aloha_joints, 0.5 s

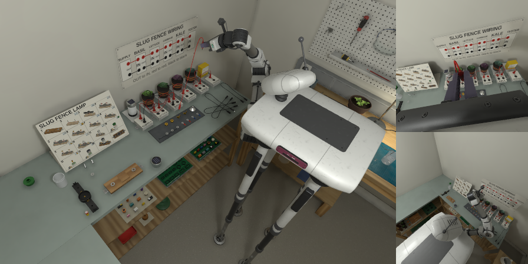R joints 59 121 -26 100 -92 108 51, 626 3 1450, 84 1 -55, 1 -100 0, 10. Torso joints 616. Base. Camera -88 955 2166, 38 -53 -76, -75 -66 9
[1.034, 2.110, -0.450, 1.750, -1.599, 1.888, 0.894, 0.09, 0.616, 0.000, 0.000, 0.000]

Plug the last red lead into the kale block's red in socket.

[1.034, 2.110, -0.450, 1.749, -1.600, 1.888, 0.894, 0.00, 0.616, -0.006, -0.014, -0.014]
